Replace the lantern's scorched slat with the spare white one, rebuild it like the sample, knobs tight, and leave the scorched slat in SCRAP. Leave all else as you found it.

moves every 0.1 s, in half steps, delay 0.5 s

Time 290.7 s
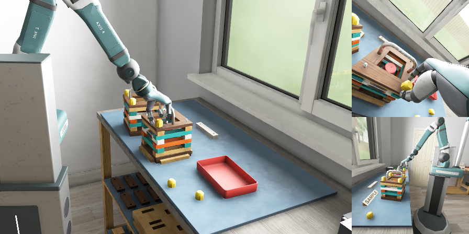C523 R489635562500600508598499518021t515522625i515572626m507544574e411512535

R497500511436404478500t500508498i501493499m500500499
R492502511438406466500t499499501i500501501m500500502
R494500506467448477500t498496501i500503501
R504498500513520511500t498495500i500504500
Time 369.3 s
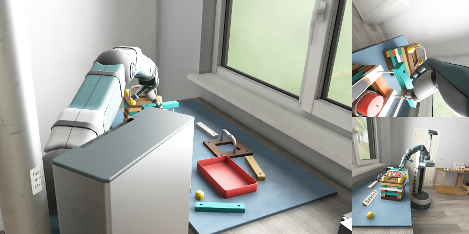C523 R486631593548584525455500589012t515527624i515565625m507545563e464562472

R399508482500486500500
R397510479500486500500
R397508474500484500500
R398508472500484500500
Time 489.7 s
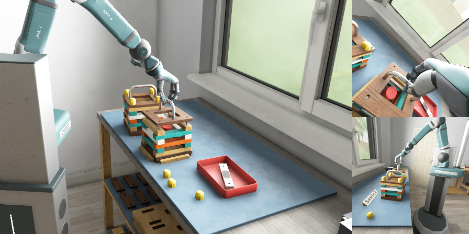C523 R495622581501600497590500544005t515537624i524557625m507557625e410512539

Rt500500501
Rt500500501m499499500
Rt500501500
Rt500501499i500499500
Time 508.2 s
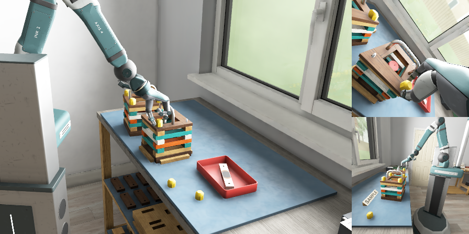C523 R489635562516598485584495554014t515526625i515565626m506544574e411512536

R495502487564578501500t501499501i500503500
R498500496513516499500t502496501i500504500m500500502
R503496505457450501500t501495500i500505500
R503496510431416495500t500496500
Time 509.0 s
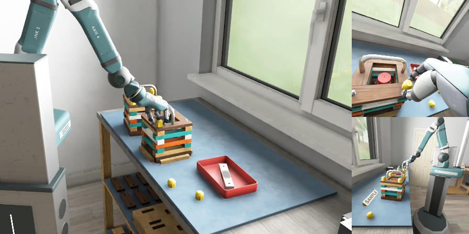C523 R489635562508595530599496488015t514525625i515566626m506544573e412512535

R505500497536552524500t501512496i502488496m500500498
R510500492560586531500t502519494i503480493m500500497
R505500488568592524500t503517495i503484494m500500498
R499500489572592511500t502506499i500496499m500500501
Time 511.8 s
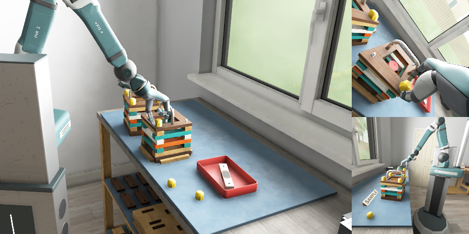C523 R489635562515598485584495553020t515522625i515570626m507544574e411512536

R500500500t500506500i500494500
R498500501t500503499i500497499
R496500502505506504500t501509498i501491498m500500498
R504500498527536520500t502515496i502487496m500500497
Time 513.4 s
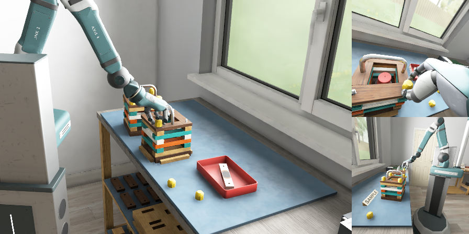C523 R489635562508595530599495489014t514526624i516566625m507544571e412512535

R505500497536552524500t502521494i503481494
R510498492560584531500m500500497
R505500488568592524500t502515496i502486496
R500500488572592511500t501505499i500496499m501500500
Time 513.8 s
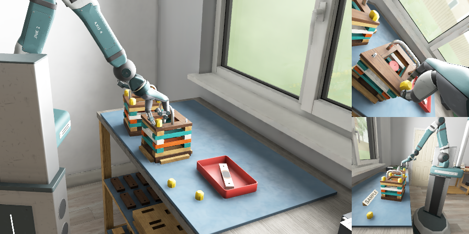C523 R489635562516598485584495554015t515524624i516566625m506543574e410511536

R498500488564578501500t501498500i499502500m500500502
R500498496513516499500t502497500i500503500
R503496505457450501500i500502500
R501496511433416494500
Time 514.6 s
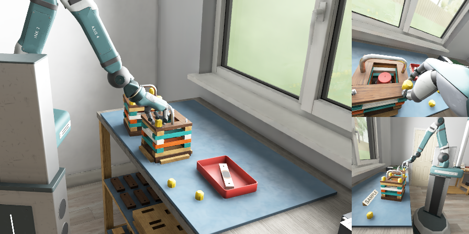C523 R489635562507595530599496489014t513526624i515566625m507543571e412512535

R505500497536552524500t501511498i501491497m500500498
R509498491561586533500t502518495i502483494m500500497
R505500488568592524500t502515496i502486495m500500498
R499500487572590511500t501504499i501496499m500500501
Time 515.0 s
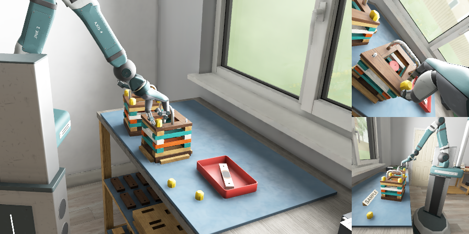C523 R489635562515598485584495554015t515525624i516566625m506543573e410511536

R497500486564578501500t501497501i500503501m500500502
R500498496513516499500t501496501i500504501
R503496505457448501500
R501496511433416494500
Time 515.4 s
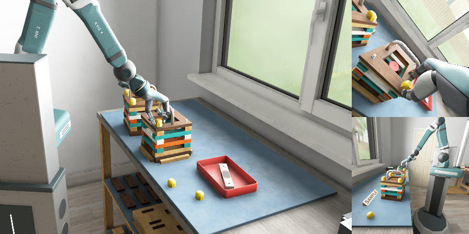C523 R489635562506600497594495535012t514527624i516564625m506544572e411512536

R498498513431408483500t501507500i500494500m500500501
R492502511434408470500t501507500i500494500
R491502509445422466500t501507500i500494500
R497500504489484492500t500505499i500494498
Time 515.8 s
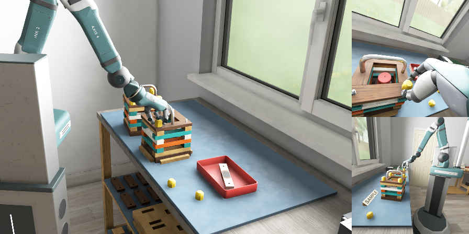C523 R489635562507595530599496489015t514525624i516567626m507544574e412512535

R505498497536552524500t500512496i502486495m500500497
R510500492561584533500t501519494i503480493
R505500488568592524500t502512497i502488497
R498500488572592511500t502504500i500497500m500500501
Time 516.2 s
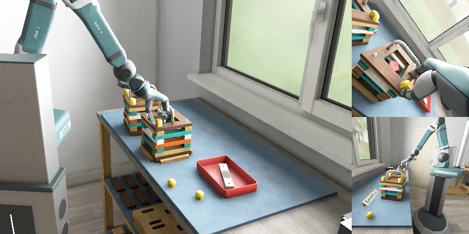C523 R489635562515598485584495554013t515526625i515565626m507544574e410512536

R496502489566578500500t503498501i500502501m500500502
R500500496513516499500t502496501i500504500
R503496505457450501500t501494500i500506499
R501496511431416495500t501497500i500506499m500500501
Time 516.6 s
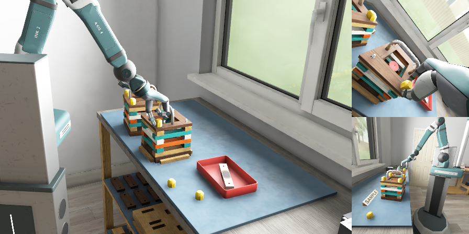C523 R489635562506600497594495535012t512527624i515563625m507544572e411512536

R497498511430408484500t501499499i500503499
R492500511434408470500i500501500
R490502510441416464500t501501499i500499500
R493502508463448475500
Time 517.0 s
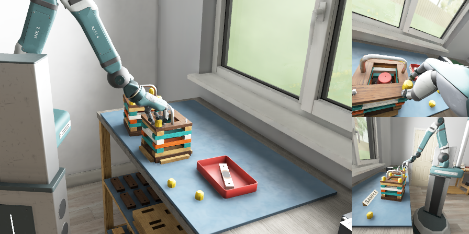C523 R489635562508595529599495489014t514526625i515566626m507544574e412512535

R497502504
hold
R500500500500500500500
hold
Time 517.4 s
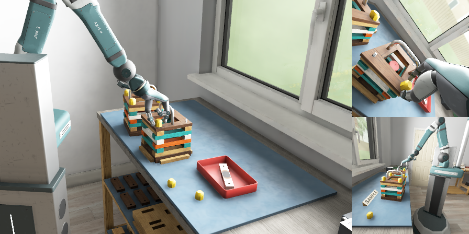C523 R489635562516598485584495554019t515523624i515571625m507544574e410511536

hold
Rt500504500i500494500
R500502500505508504500t500503500i500495500
R504500495527538520500t501508499i501492498m500500499
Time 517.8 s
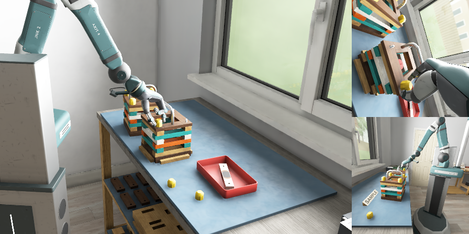C523 R488635563531591475569497573018t515524624i515570625m507544574e410512537

R510498492548570533500t501517496i502485495m500500497
R509496491561586533500t502524492i503478491
R505498488567592523500t502517495i502484495
R501498486571592509500t501505499i501495499m500500501
R499498487565578498500t501497500i500502500m500500502
R500498496513516499500t501497500i500502500
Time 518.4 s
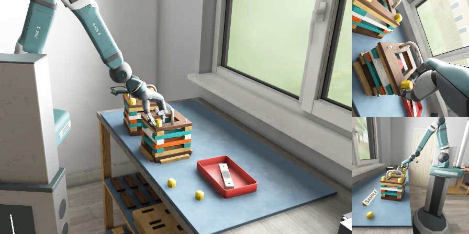C523 R488635562523595479577495564013t515526624i515566625m507544574e411512537

R503496505457450501500
R501496511431416495500
R498498513430408484500t500499501i500498501m499500501
R493502513434408470500
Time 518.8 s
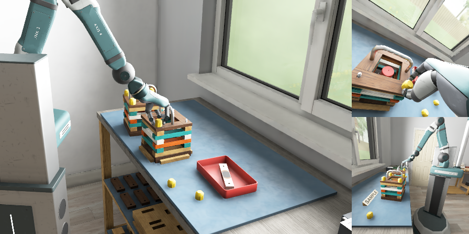C523 R489635562504598521600496500011t514528624i515564625m507544572e412512535

R491502509445422466500i500497500
R496500502490484494500i500495500
R504498495536552524500t501507499i501494499
R507498492560584531500t502519495i503482494m500500497
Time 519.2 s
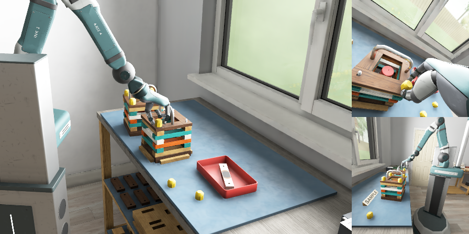C523 R489635562504600506598495520015t515525624i515566625m507544574e411512535

R505500488568592524500t502523493i503479492m500500498
R499500487572592511500t502516495i502485494
R498500488564578501500t502505499i501498499m500500501
R498498496513516499500t502497500i500506500m500500502
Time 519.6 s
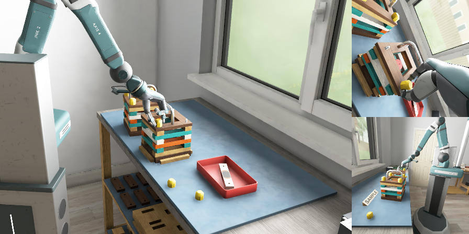C523 R488635562522595480578495563015t515524625i515565626m506544574e410512537

R503496505457450501500t502496500i500507500
R502496512431416495500i499506500
R498500513430406484500t500500501i499497500
R492502511434408470500t500501500i500496500
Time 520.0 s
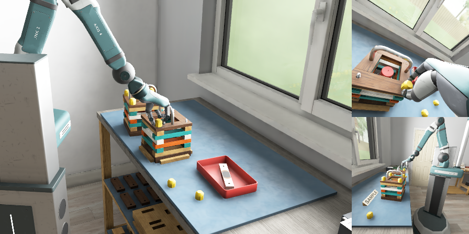C523 R489635562505598521600495500011t513527624i515563625m506544572e411512535

R491502509447422465500t501509498i501492498m500500499
R497500504489484492500t500505500i500496500m500499500
R507498496536552524500t500501500i500499500
R509496491561586533500t501512497i501488497m500500498
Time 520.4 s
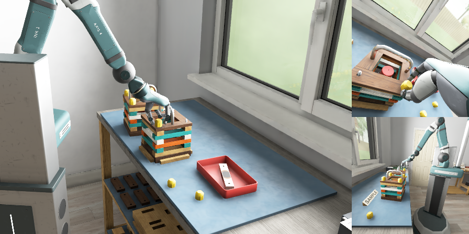C523 R489635562503600506598495520018t515524624i515570625m506544574e411512535

R505498488568592524500t502514496i502487496m500500498
R500502488572590511500t501505499i501496499m500500499
R498502488564578501500t501498500i500503500m500500502
R500498496513516499500t501496500i500505500
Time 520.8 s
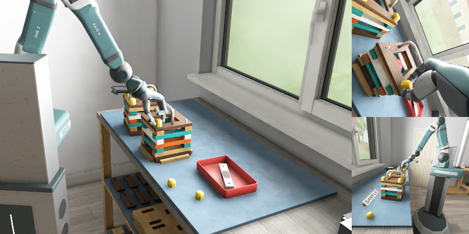C523 R488635562522595480577495563013t515526624i515566625m506544574e411512537

R503496505457450501500m500500501
R501496511431416495500
R497500511430408484500t500506500i499496500
R492502511434408470500t501503500i500499500
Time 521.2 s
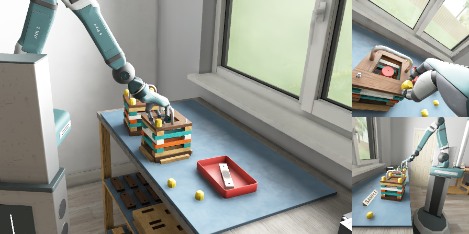C523 R489635562505598521600495500011t514527624i516564625m506543572e412512535

R491502509445422466500t501512498i501490498m500500498
R499500503489484492500t502521493i503481493m500500497
R507498496536552524500t503529489i504473489m500500497
R510496492561584533500i504475490m500500497
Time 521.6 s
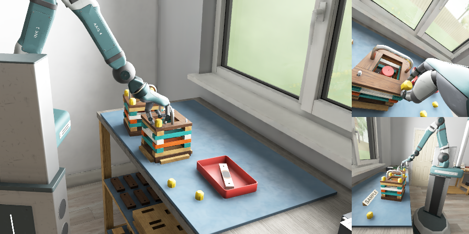C523 R489635562503600506598495520017t515524624i516569625m506543574e411512535

R506496490568592524500t502521493i503481493
R500498488572592511500t502507498i501494498m500500501
R498498488566578500500t503498500i499501500
R500496496512516498500t503498500i499501500
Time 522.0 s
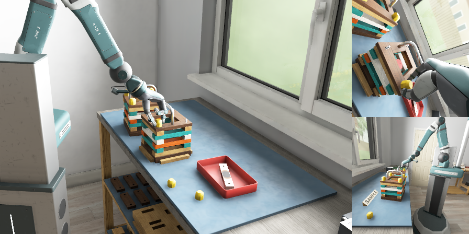C523 R488635562522595480578495563011t516528624i516565624m506543572e411512537

R503496505457450501500
R501496511433416494500
R498498513430408484500
R492500511434408472500
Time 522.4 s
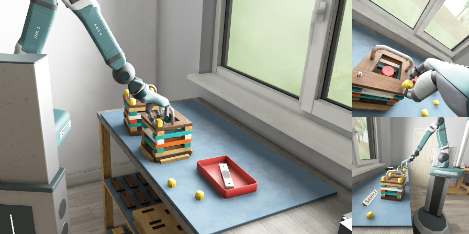C523 R489635562504598521600496500009t512529623i516564624m506543570e412512535

R490502510441416464500t500502500
R492502507463448475500i501498499
hold
R499502503499496498500
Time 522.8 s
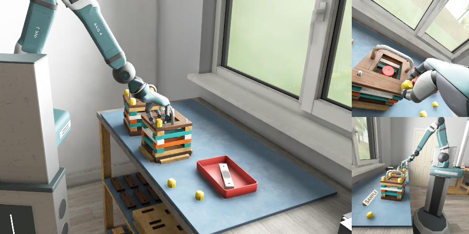C523 R489635562504600506598495521014t515526624i516567625m506543571e411512535

R499500503500500500500t499503500
R500500500t500504500i500500501m500500503
Rt502516496i501490498m500501500
R504500500505508504500t503526491i503479493m500500497
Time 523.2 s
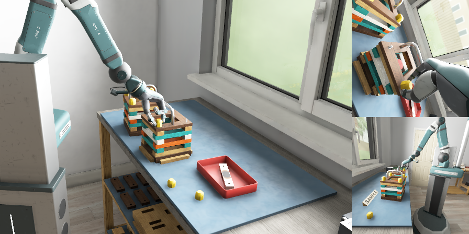C523 R488635562530592475570496571014t515526624i516566624m506543571e410512537

R508498498527538520500t503529489i503475490m500500497
R511496494548570533500t503529489i503474490m500500497
R510496490563588532500m500500497
R507496487567592523500t504522493i503481493m500500498
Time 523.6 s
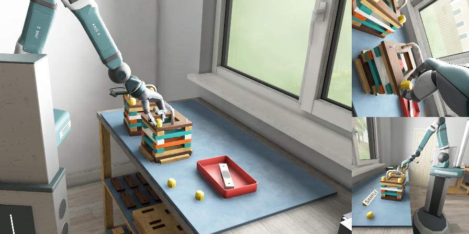C523 R488635563531592475569497572014t515526624i516566624m506543572e410512537

R501498486571590509500t502507498i500494498m500500501
R498500488566578500500t502499500i499501500
R500496496513516499500t501498500i499502500m500500502
R503496505457450501500
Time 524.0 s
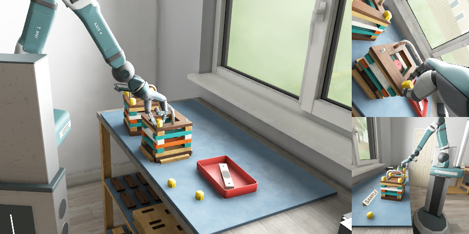C523 R489635562513598486586496551009t514529623i516564624m506543570e411512536

R501496511433416494500
R498498513430408484500t501504500i499499500m500500504
R492500511434408470500t501512498i500490498m500500502
R491502509445422466500t502522494i502482494m500501498
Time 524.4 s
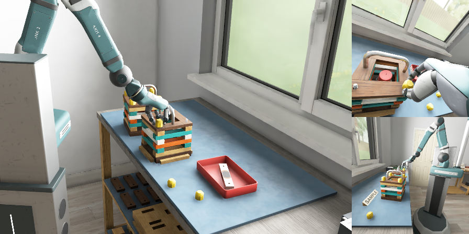C523 R489635562508595531599496486011t513529624i517565625m506543569e412512535

R499500503490484494500t502523493i503479493m500500497
R507498496536552524500m500500497
R508496493560584531500t502524492i503478492m500500497
R506498490568592524500t502520494i502482494m500500498
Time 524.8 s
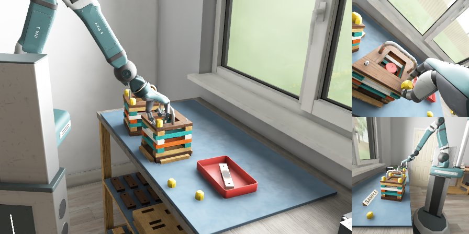C523 R489635562507600495592495538014t515526624i516567625m506543571e411512536

R502500487572592511500t502507498i501494498m500500501
R498500488566578500500t502499500i500501500
R500498496513516499500t502497500i500503500
R503496505457450501500
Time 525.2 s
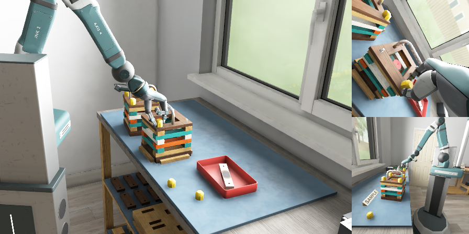C523 R489635562514598486586495551010t515529624i516564625m507543569e411512536

R501496511431416495500
R497500511430408484500i499497500m500500505
R492502511434408470500t501505499i499498500
R491502509445422466500t502517496i501487497m500500502
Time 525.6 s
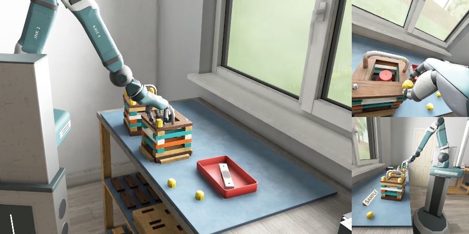C523 R489635562508595532599496486012t513528624i517566625m507544569e412512535

R497500504490484494500t503527491i503477491m500500497
R505498497536552524500t503529489i504474489
R510496492560584531500t503529489i504473489m500500497
R506496490567592523500t503522493i504480493
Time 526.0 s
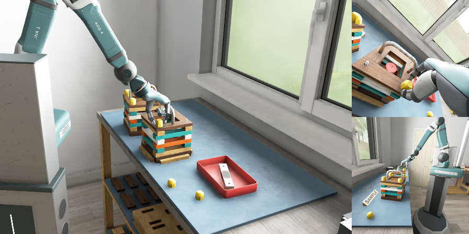C523 R489635562507600495593495538015t515525624i516567625m507543570e411512536

R500498488574592510500t502507498i498493498m500500501
R499500489566580500500t505497501i489504500
R503496496513518499500t504496500i494503499
R505494504457450501500t502498500
